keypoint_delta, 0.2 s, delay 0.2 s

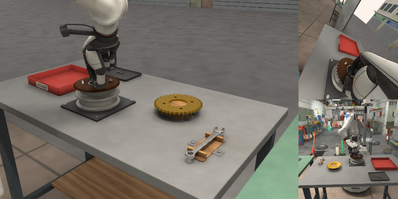R -170 327 876, 2 100 0, -39 1 92, 0, tips 25 51 154, 26 79 156, 9 62 95, -14 59 85, -31 57 77. Base. Camera 409, -1 39 92, 100 1 0

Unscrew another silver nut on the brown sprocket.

R501503502504500504488500491t501503499i501497499m500500500r500500500l501500500 B500500500
